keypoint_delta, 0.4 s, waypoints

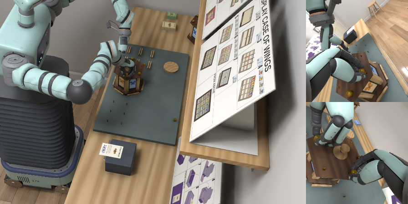R -15 1227 1212, -4 100 -2, 94 4 34, 7, tips 13 29 105, 20 50 105, 5 47 106. L -50 1224 1313, -4 100 -5, -8 4 100, 8, tips 13 -27 105, 21 -48 106, 6 -47 105. Base. Camera 2199, 7 76 65, 100 -9 0

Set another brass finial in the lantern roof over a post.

R500506500506500502493499497t500504499i499499500m500498499 L500507500500499492499500508t501496499i499503499m500501500 B500500500
